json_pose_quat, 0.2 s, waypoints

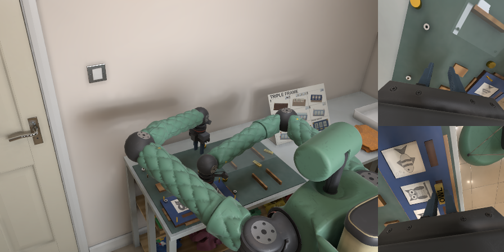R 531 158 67, -1 0 -100, -100 1 1, 17. L 845 18 102, 0 0 -100, -97 -22 0, 36. Base. Camera -443 774 1188, 75 -40 -53, -47 -88 1
{"right": {"position": [0.531, 0.158, 0.067], "rotation": [0.003, 0.702, -0.712, -0.001], "gripper": 0.017}, "left": {"position": [0.845, 0.018, 0.102], "rotation": [0.000, -0.782, 0.623, 0.002], "gripper": 0.036}, "base": [0.000, 0.000, 0.000]}

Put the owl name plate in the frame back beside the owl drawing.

{"right": {"rotation": [0.003, 0.703, -0.711, -0.001], "gripper": 0.011}, "left": {"position": [0.865, -0.012, 0.102], "rotation": [0.001, -0.726, 0.688, -0.001]}}
